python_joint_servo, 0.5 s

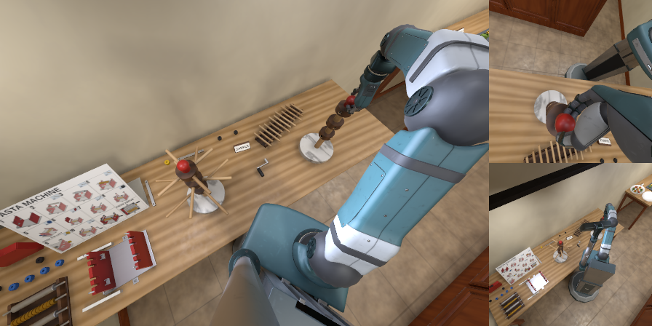R joints -5 31 80 69 167, 645 45 1236, 57 19 -80, -76 -25 -60, 33, tips 15 21 124, 24 68 125, 6 70 125. Torso joints 807. Base. Camera -6 201 1736, 38 19 -90, 45 -89 0
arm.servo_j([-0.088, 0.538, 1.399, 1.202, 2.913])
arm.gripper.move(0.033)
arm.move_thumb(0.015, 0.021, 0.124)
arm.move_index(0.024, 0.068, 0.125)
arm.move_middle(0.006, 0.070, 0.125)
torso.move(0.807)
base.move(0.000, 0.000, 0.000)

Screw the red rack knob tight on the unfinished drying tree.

arm.servo_j([-0.089, 0.541, 1.397, 1.203, 2.920])
arm.gripper.move(0.045)
arm.move_thumb(0.015, 0.014, 0.125)
arm.move_index(0.024, 0.076, 0.125)
arm.move_middle(0.006, 0.077, 0.125)
